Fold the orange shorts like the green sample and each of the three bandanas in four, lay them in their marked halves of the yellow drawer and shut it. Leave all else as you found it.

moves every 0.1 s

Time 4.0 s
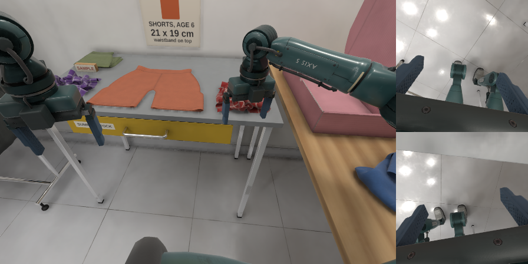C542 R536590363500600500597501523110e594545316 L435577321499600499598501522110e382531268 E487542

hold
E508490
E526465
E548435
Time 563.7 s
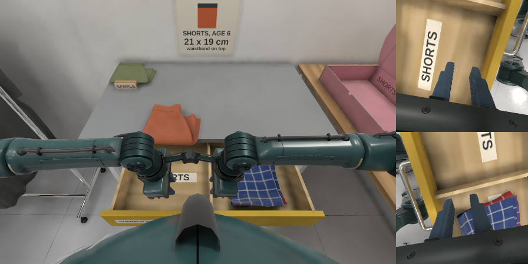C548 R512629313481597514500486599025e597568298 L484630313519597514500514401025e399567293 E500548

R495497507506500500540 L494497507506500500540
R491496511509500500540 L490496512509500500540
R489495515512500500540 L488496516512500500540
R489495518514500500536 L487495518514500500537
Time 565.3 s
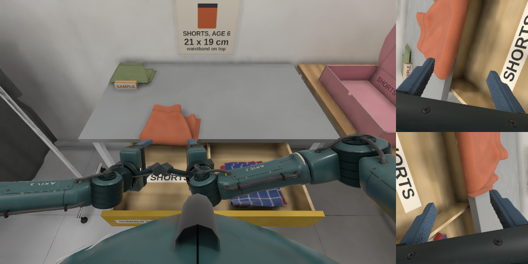C548 R495627340481554582500416555080e578577301 L464628340519554582500584445080e386571276 E500548

R493506514516499500500e487511497 L491505515516500501500e502510494
R494506513515499500500 L492506513516500500500e503510495
R494505512514500500500 L494506511514500500500
R495505509511500500500 L495505509511500500500
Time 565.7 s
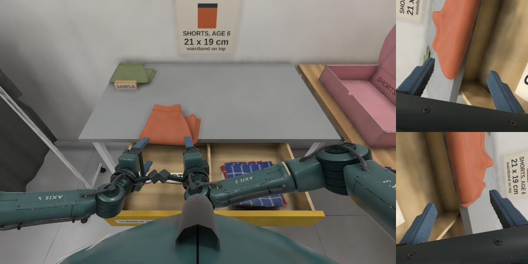C548 R492629346481535592500406535080e573581300 L461630346519535592500593464080e387576273 E500548

R496504505508500500500 L496503507508500500500
hold
hold
hold
R500500501
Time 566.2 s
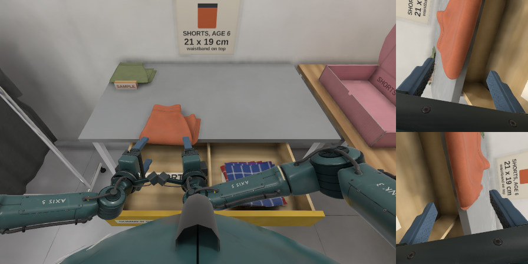C548 R491630347481530593500405531080e571583299 L461631347519530593500595469080e388578273 E500548

L500500501
R500500503 L500500502
R500501505501500500500 L501501504501500500500
R500502508502500500500 L501502507502500500500
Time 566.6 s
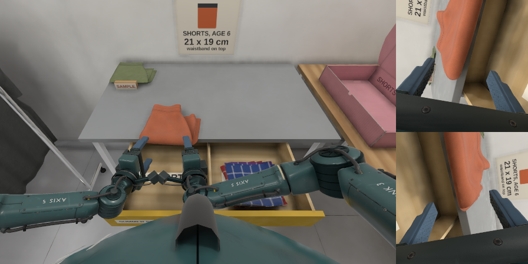C548 R491630348481530594500405530080e570583299 L461631348519530594500595469080e388578273 E500548

R499503510502499500500 L501503509502500500500
R498503512502499500500 L502502511502500500500
R499503513502500500500 L502502512502500500500
R499502513502500500500 L502502513503500500500
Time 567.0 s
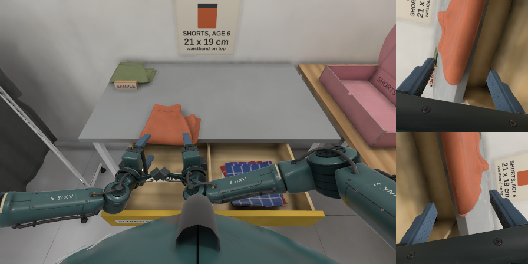C548 R491631353481527594500404527080e569583299 L462632352519527594500596472080e391580275 E500548

R498502513502500500500 L502502513
R498501513 L502501512
R499501513501500500500e494497503 L501501513501500500500
R499501512e494496504 L501501512
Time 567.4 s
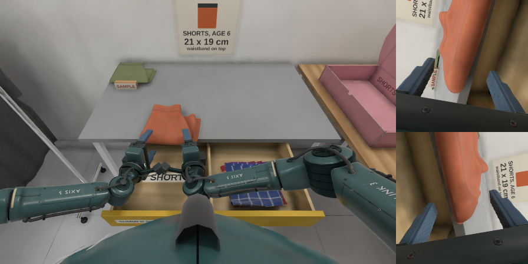C548 R490632359481525595500403525080e567583300 L462633358519525595500597475080e393581277 E500548

R498501511 L501501512
R498500509 L500501509
R499500507501500500500 L501500506501500500500
L501500504
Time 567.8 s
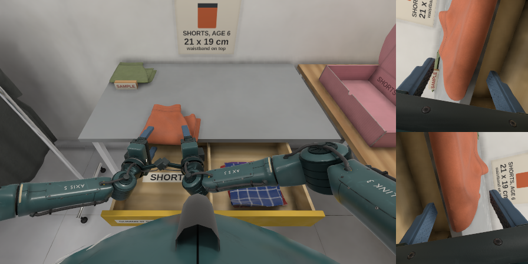C548 R489632363481524595500403524080e565582301 L463633362519524595500597476080e395581278 E500548

hold
L500500500
hold
R500500500500500500497 L500500500500500500497
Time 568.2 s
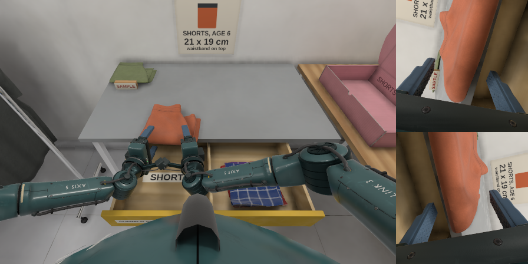C548 R489632363481524595500403524080e565582301 L463633362519523595500597476080e395582279 E500548

L500500500500500500496
R500500500500500500497
L500500500500500500497
R500500500500500500497
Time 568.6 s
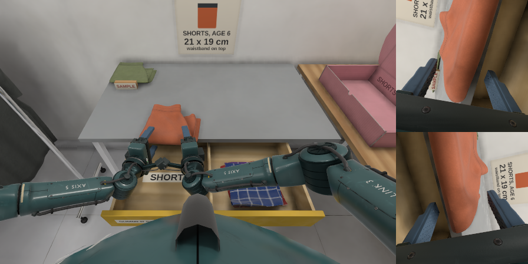C548 R489632363481524595500403524071e565582301 L463633362519523595500597476073e395582279 E500548

L500500500500500500497
R500500500500500500497
L500500500500500500497
R500500500500500500497
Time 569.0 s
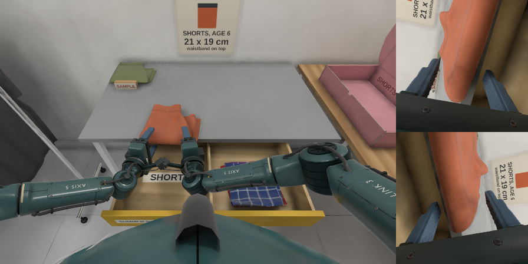C548 R489632363481524595500403524065e565582301 L463633362519523595500597476067e395582279 E500548

L500500500500500500497
R500500500500500500497
L500500500500500500497
R500500500500500500497
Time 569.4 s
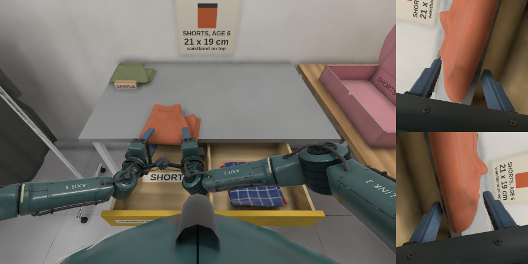C548 R489632363481524595500403524062e565582301 L463633362519523595500597476061e395582279 E500548

L500500500500500500497
R500500500500500500497
L500500500500500500497
R500500500500500500497
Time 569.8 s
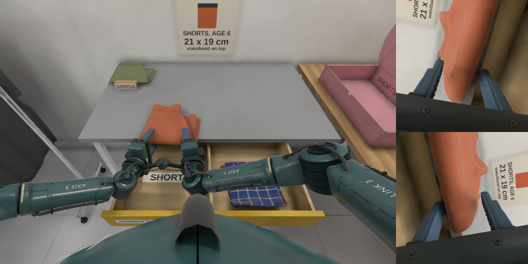C548 R489632363481524595500403524053e565582301 L463633362519523595500597476055e395582279 E500548

L500500500500500500497
R500500500500500500497
L500500500500500500497
R500500500500500500497
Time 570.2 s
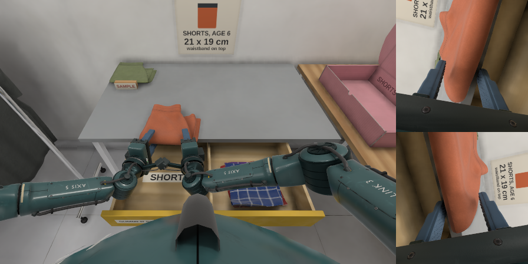C548 R489632363481524595500403524050e565582301 L463633362519523595500597476049e395582279 E500548

L500500500500500500497
R500500500500500500497
L500500500500500500497
R500500500500500500497
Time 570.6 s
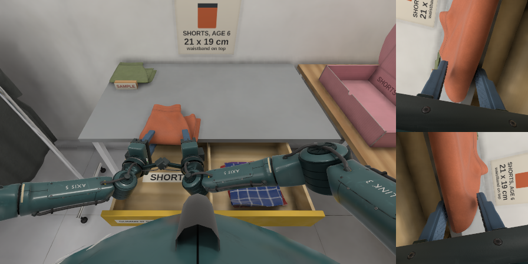C548 R489632363481524595500403524044e565582301 L463633362519523595500597476043e395582279 E500548

L500500500500500501497
R500500500500500500497
L500500500500500500497
R500500500500500500497
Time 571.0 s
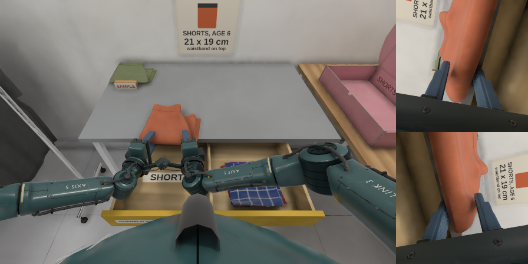C548 R489632363481524595500403524035e565582301 L463633362519524595500597476037e395582279 E500548

L500500500500500500497
R500500500500500500497
L500500500500500500497
R500500500500500500497
